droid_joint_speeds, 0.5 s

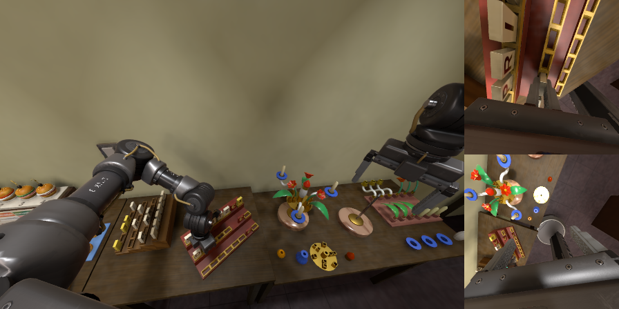R joints 143 37 -128 118 -69 34 -159, 450 -290 467, 0 0 -100, -59 -80 0, 110. L joints 79 25 -118 120 -66 -25 145, 363 184 89, 0 0 -100, -60 -80 0, 10. Torso joints 915. Camera 134 19 772, 76 17 -62, 22 -97 0

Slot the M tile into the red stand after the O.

[0.00, 0.00, 0.00, 0.00, 0.00, 0.00, 0.00, 0.00, 0.00, 0.00, 0.00, 0.00, 0.00, 0.00, 0.00, 0.72, 0.000]
